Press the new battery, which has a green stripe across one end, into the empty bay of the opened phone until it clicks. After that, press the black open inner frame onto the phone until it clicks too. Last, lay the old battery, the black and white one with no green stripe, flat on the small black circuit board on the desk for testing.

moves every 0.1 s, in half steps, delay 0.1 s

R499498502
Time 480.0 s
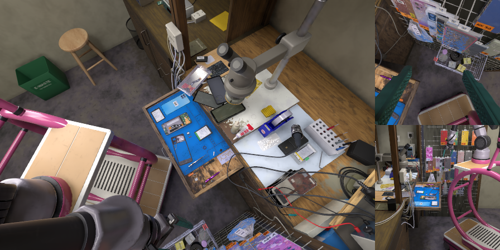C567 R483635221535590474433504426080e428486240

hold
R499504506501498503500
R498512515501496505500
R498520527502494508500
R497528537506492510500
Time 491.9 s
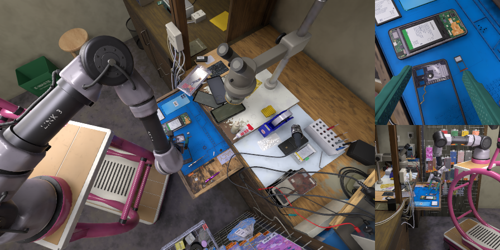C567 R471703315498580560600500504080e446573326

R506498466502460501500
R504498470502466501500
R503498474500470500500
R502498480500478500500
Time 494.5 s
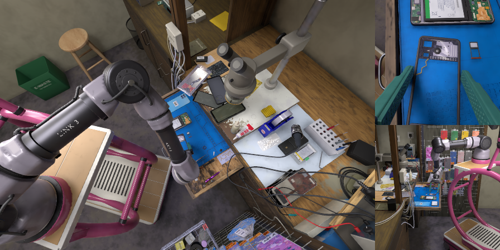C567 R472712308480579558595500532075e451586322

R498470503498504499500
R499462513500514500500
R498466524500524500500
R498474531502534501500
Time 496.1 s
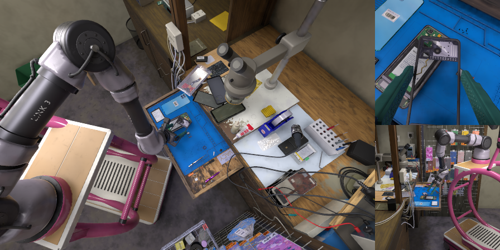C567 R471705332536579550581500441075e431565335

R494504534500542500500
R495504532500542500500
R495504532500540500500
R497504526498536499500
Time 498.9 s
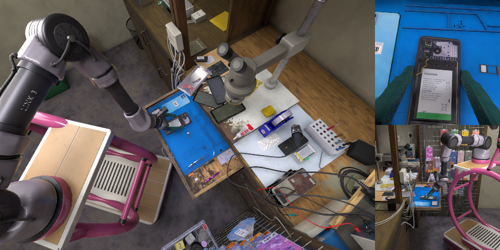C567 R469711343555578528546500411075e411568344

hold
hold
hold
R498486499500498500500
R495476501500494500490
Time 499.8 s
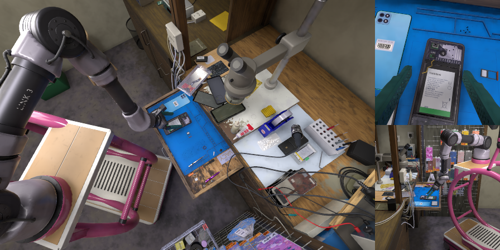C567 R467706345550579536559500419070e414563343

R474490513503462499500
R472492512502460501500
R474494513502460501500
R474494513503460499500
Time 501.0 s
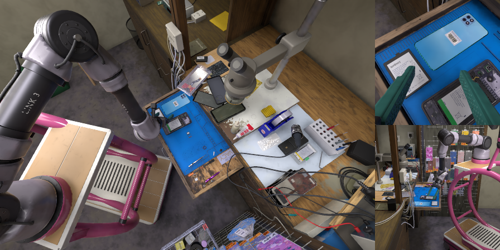C567 R450703353506577564599501489070e422564339

R474496508500462500500
R473496507501462498500
R472496509503460499500
R473496507502460501500
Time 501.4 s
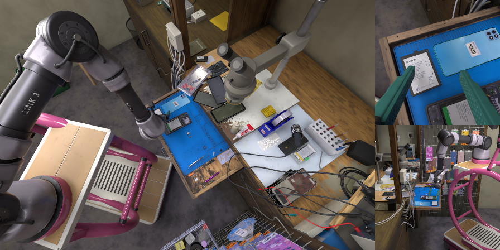C567 R445703354489576564599500517070e422565340

R473496507502462501500
R471496506500462500500
R475498507500466500500
R478498506500472500500
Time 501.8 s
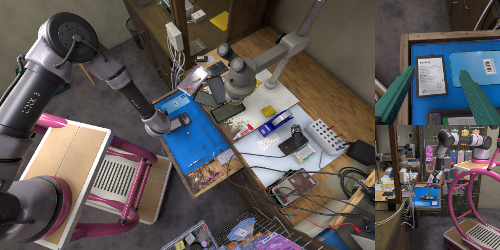C567 R440702356474576559592500539070e421567341

R487498502503480499500
R490496501503488499500
R495496501500494500500
hold
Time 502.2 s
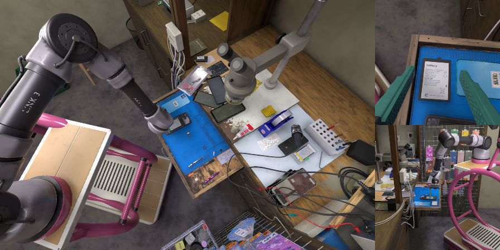C567 R438702356467576556586500551070e419568341

hold
hold
R496518502500500500496
R496538507e500540504
R497544505e500544504
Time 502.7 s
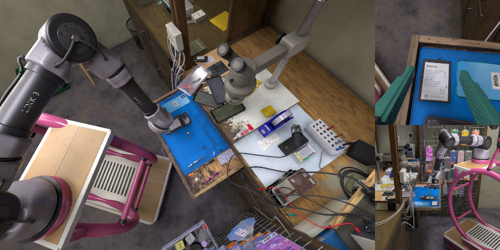C567 R437705357466576556586500551070e419571342

R499532502e502534501
R498522499
R498516499
R498508499
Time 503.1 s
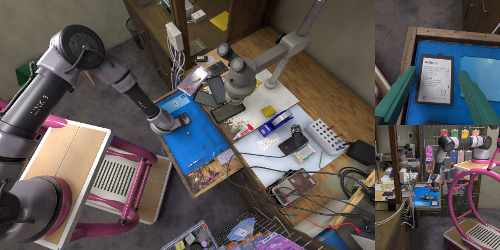C567 R437711358466576556586501551066e420577342

hold
hold
R498498499501500498482
hold
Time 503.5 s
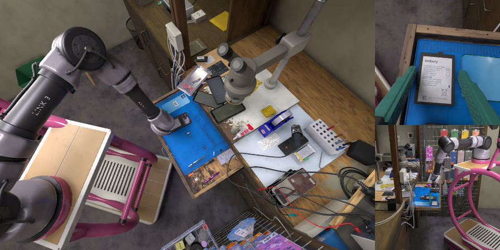C567 R437712358467576556586500551066e420577342

hold
hold
hold
hold
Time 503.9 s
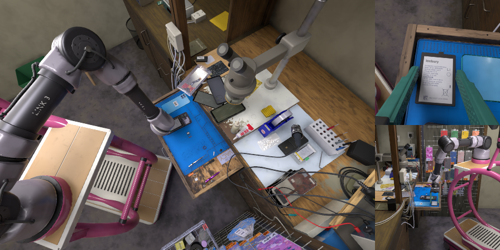C567 R437712357467576556586500551059e420577342

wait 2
R498484499
R503468499500502500500
R515448502500510500500
R528438504500520500500
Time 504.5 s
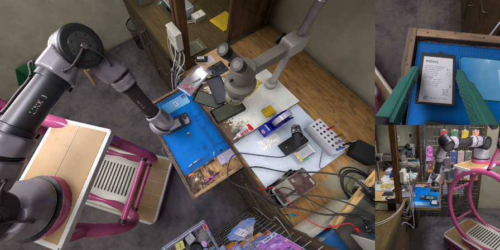C567 R439706358468576557587500549059e419572342

R541436505500530500500
R550442506500536500500
R554448506500538500500
R554452506500540500500e500454488
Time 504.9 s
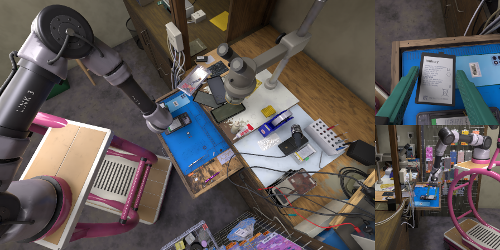C567 R448695359483576563596500527059e421559339

R556454507500540500500
R556456507500540500500
R558460508500540500500
R559462513501540498500
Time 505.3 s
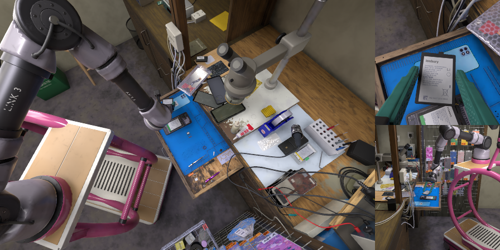C567 R460686361501576565600501498059e421550337

R561464519501540498500
R563466523500540500500
R568468530500542500500
R572472539500542500500
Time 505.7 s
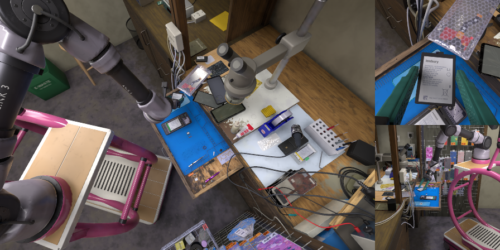C567 R474680365519576562595501470059e419545335

R575478555499540497500
R580482565499538497500
R582490575501536498500
R582494577500534500500
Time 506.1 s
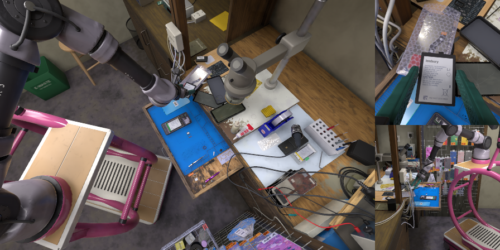C567 R490676378536576555584500445059e417546337

R581498579500530500500
R582498577501528498500
R582504577501526498500
R580506578498522499500
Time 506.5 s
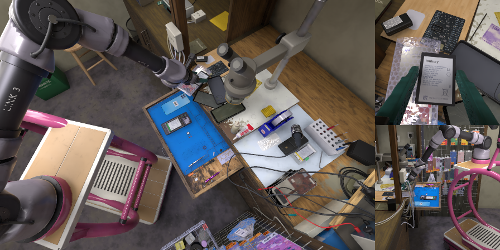C567 R507677395546576546571500429059e423554337

R572506567498518499500
R560502556501514498500
R542500540503508499500
R529498526501506498500
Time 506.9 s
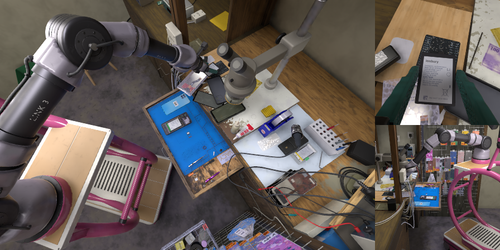C567 R520679407551576541563500422059e436564332

R515498511
hold
R499496497
hold
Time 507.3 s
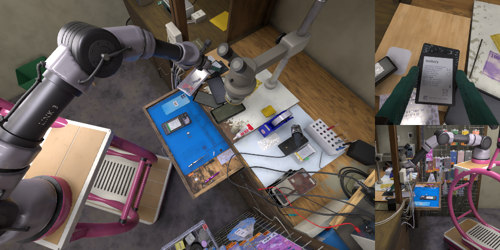C567 R522679409552576540562499421059e438566331

hold
hold
R509502508500502500500
R522510515500506500500
R530520520500508500500
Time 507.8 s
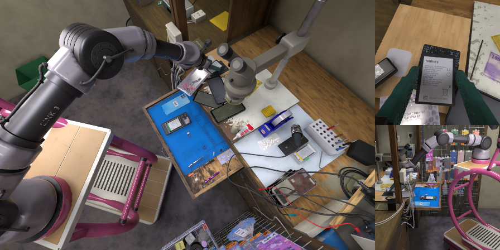C567 R523679410552576539561499421059e439567331

R529522521503506499500
R521524512503504499500
R509524505
R501516503
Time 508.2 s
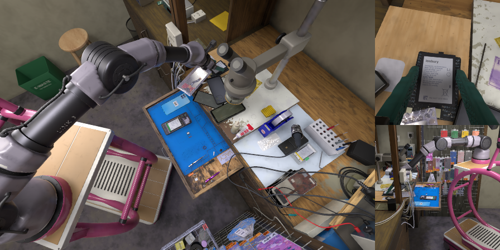C567 R529686413553576538557500418059e444581328

R500510500501500498510
R500500500501500498509
hold
hold
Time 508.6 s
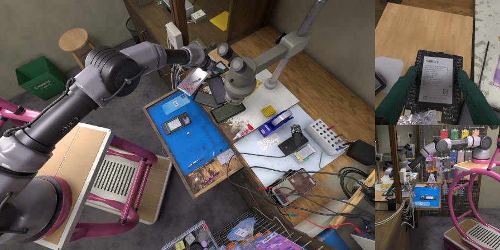C567 R529687413554575538557500418069e444583328

hold
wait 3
R497484498500500500512
R495468497
R486448488
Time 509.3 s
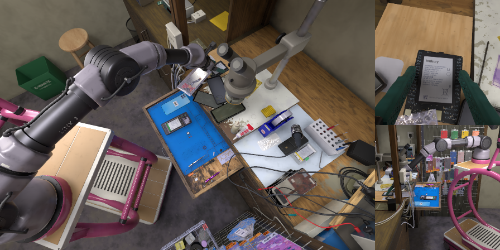C567 R529685413554575538557500418079e443580328

R473440471
R460436456
R450442446
R449448441
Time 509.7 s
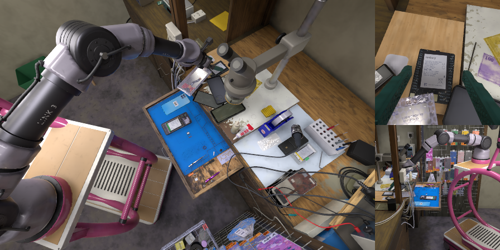C567 R523674407554575538558500418080e438566331

R451452444
R461462455
R472472468
R485486482
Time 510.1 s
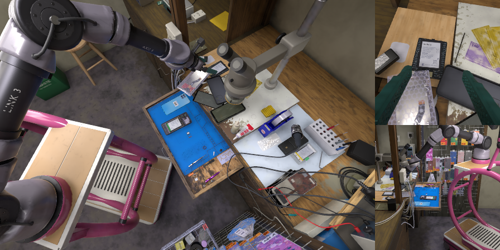C567 R514665396554575538557500418080e422549336

hold
hold
hold
R498496499
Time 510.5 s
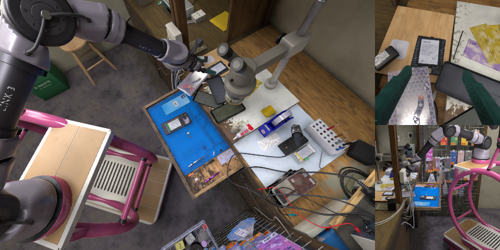C567 R513665396554575538557500418080e421548336

hold
hold
hold
hold
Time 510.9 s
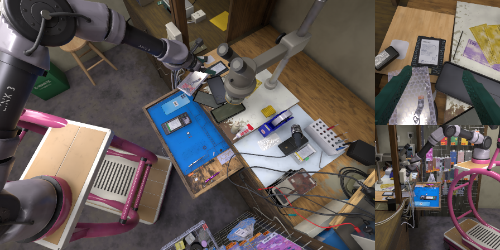C567 R513665396554575538557500418080e421548336

hold
hold
hold
hold
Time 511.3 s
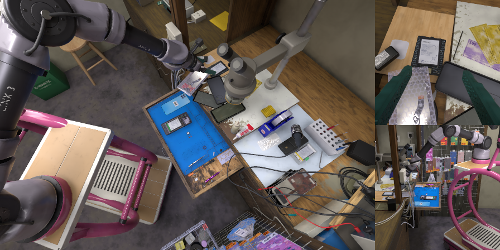C567 R513665396554575538557500418080e421548336

done
